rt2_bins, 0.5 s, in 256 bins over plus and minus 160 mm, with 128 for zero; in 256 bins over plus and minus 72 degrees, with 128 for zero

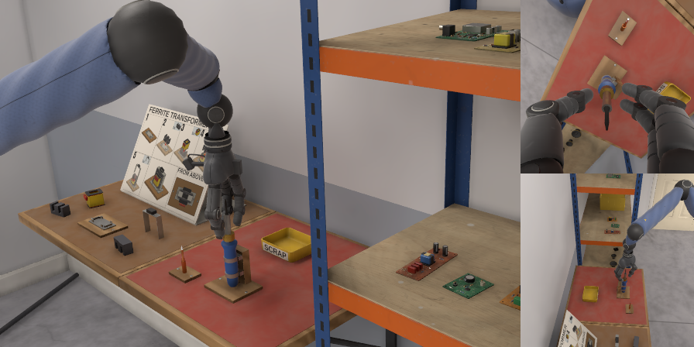R 693 -275 168, 0 0 -100, 75 66 0, 46, tips 0 -35 177, 15 34 178, -15 34 178. Base. Camera 91 -1566 800, 45 83 -34, 86 -50 -7

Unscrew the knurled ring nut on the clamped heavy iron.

0 128 128 109 128 128 44 177 128 128 128 128 128 128 128 128 128 128 128 128
